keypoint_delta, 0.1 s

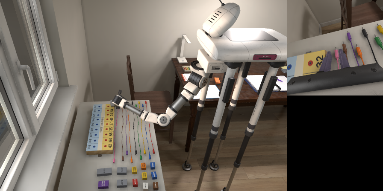R -183 1100 1469, -8 70 71, 100 1 9, 23. Base. Camera 1907, 1 56 83, 100 -2 0

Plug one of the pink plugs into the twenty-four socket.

R497511505511502500501502497
